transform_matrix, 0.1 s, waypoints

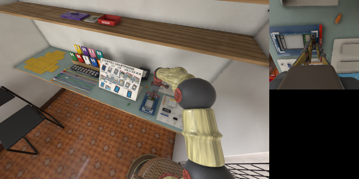R 585 350 845, 0 1 -100, 99 15 0, 16. Camera 42 235 1613, 52 31 -79, 52 -86 0
matrix: -0.150 0.989 0.002 0.585 0.989 0.150 0.006 0.350 0.006 0.003 -1.000 0.845; gripper: 0.016

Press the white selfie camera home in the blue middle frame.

matrix: -0.144 0.990 0.001 0.585 0.990 0.144 0.005 0.349 0.005 0.001 -1.000 0.850
